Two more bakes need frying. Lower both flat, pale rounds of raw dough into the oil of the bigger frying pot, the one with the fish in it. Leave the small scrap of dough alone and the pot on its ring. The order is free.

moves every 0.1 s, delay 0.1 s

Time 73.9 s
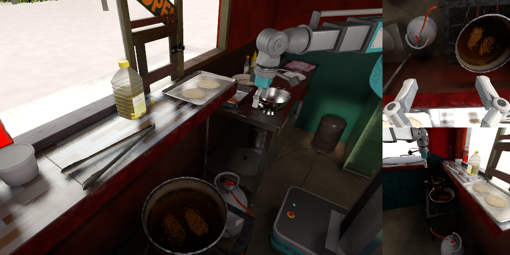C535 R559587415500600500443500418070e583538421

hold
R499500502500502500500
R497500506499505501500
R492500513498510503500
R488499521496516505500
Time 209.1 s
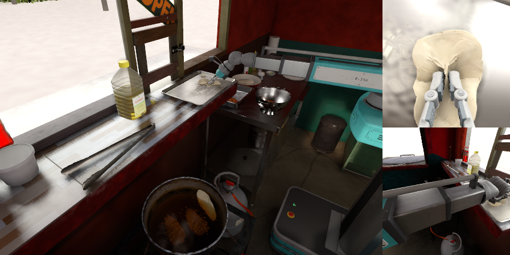C535 R527623541434574510515500599006e581587525

hold
hold
hold
R498501499
R498496499499500500500e499495500
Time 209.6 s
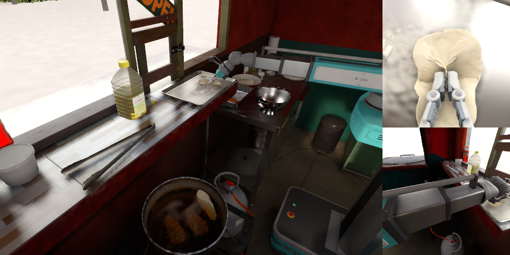C535 R527623541434575510514500599002e581587525

R498488499e498486500
R498479500499500500505e499480501
R500474500e500477501
R501476500500500500497e500477500
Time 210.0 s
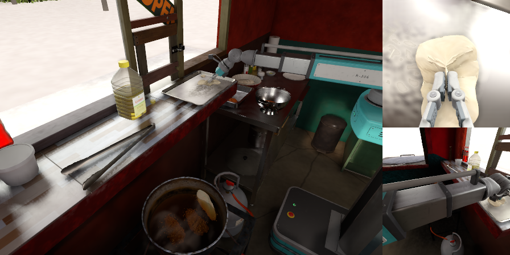C535 R526617541434575509514501599002e581579525

R500481500e500481500
Re499491500
R500498500
R500500500500499500505
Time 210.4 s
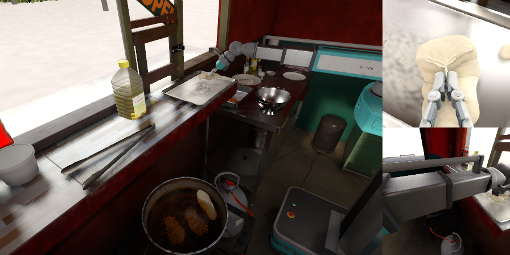C535 R526611541434575509514501599001e581574525

hold
R501499500500500500497
hold
hold
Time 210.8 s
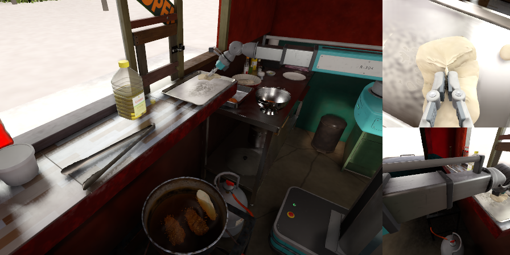C535 R526611541434575509514501599002e581574525

R500500500500500500508
hold
hold
R500500500500500500490
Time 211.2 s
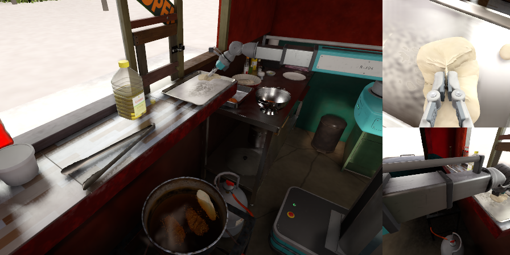C535 R526611541434575509514501599002e581574525

hold
hold
R501500499500500500510
R501500500500500500505
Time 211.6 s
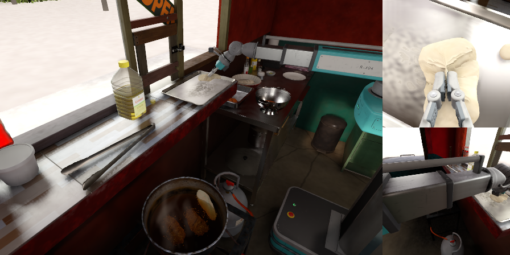C535 R526611541435575509514501599001e580574525

hold
R500499500500500501497
R500499499500500501495
hold
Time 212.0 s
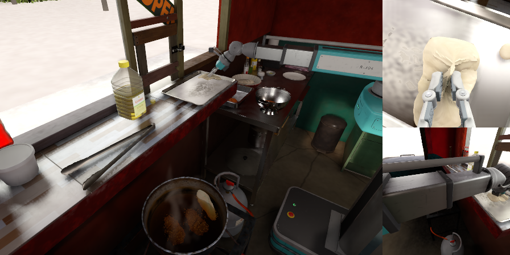C535 R526611541434575509514501599010e581574525

R500500500
hold
hold
hold
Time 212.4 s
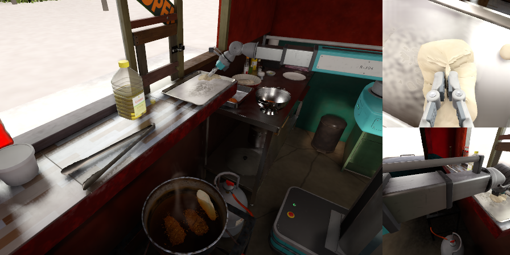C535 R526611541434575509514501599002e581574525

R498500494500498500500
R494499485500497501500
R488498470500495502500
R482498456500493502500
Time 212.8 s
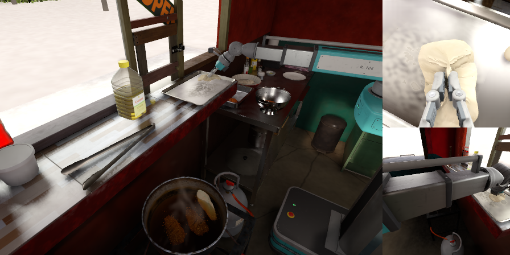C535 R524610536433574507512501599003e579574520

R478497445500491502500
R475496439500490503500
R475496437500490503500
R475496436500490503500
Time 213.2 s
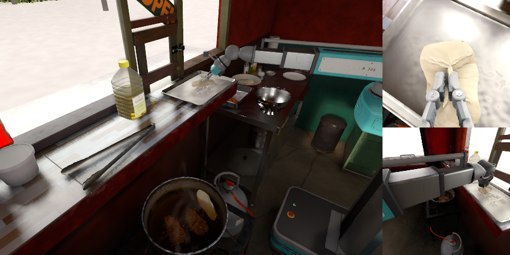C535 R514609512430572499499500600003e571574502

R476496436500490503500
R476496435499490503500
R478497436499490503500
R479497435500490502500
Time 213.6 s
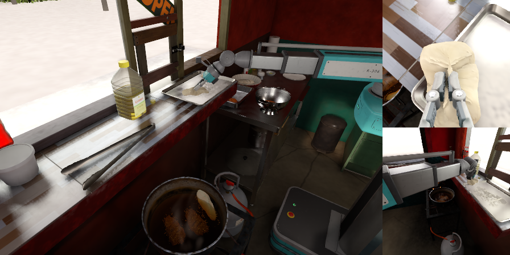C535 R503608484428569489485500599003e562574482

R482498434500490501500
R484498433499490501500
R488499432499490501500
R491500432500490500500
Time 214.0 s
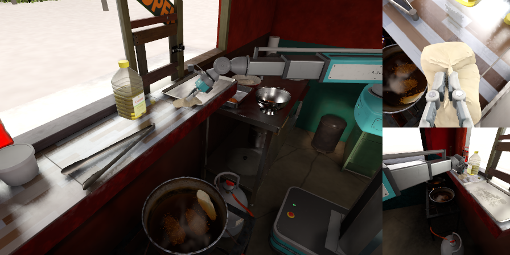C535 R496607454429568479471500596003e555574461

R495501431500490499500
R498502431500490499500
R502503432501491498500
R505503431501491497500
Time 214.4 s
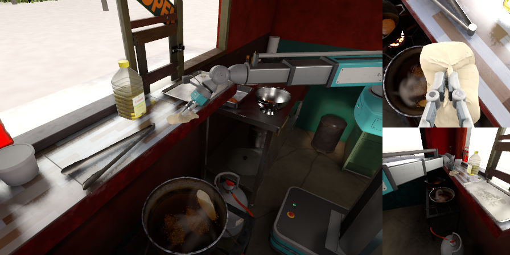C535 R494608424434569470459500591003e551574438

R506503431501490497500
R507504432502490497500
R508505434502491497500
R509504433502491497500
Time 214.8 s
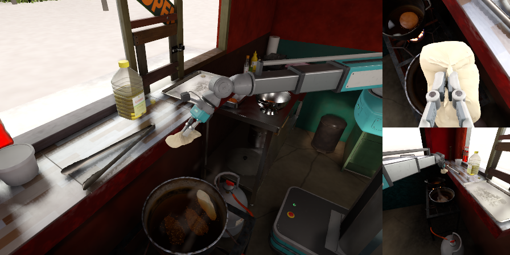C535 R496610394442573464447500585002e549574414

R508503440502492497500
R507503449501493497500
R505502464501495498496
R503501479501497499500
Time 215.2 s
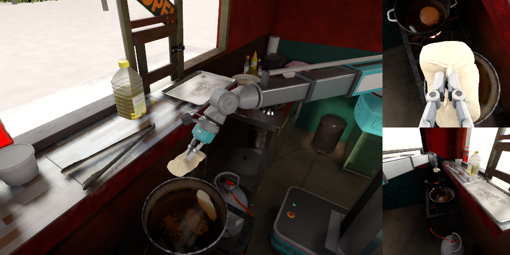C535 R500611369449576460438500579002e548574396

R502500491
R500500498499499500505
hold
hold
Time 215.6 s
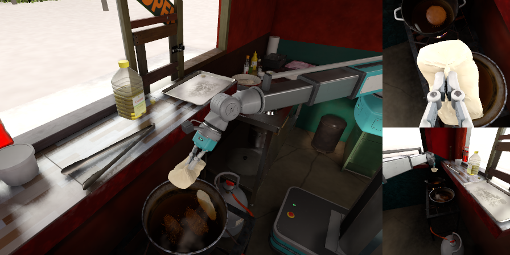C535 R500612365450576459437500577002e548574394

R500499500500500500497
hold
hold
R500499500501500500507
hold
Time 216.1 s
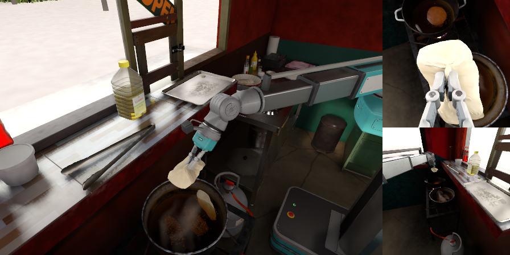C535 R500612365450576459437500578002e548574394

hold
hold
R501501501
R501503501
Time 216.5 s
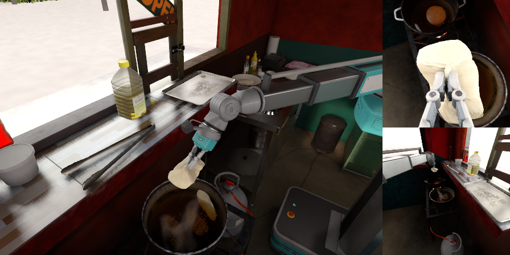C535 R500612365450577460437500578002e548574394

R500505500e500506501
R500509500e500509500
R500512500e500513500
R500515500e500516501
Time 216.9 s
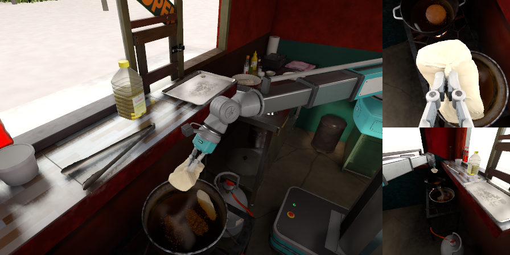C535 R500616365450577460437500578002e548578394

R500518500e500518500
R500522500e499521500
R500525500e499522499
R500527500e498522499
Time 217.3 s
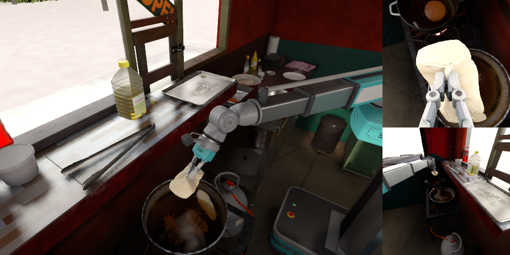C535 R500625365450577460437500578002e548587394

R500527500e498522499
R500526500e499522500
R501526500e500522500
R501525500e500522501
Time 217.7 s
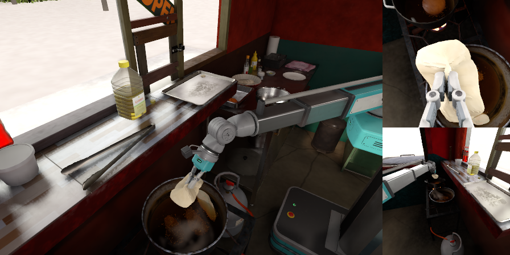C535 R500635365451578461437500578002e548597393

R500526500e500522500
R500526500e499522500
R500526500e499522500
R500525500e500522501
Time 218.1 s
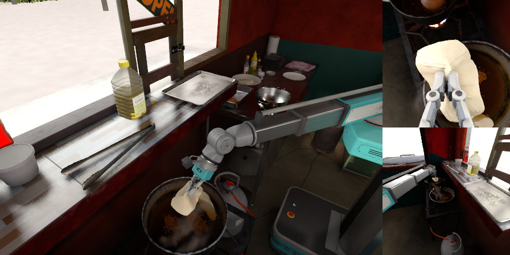C535 R500645365451578461437500578002e548607393

R500525500e500522501
R500526501e500522501
R500526501e499522500
R501525500e500522500
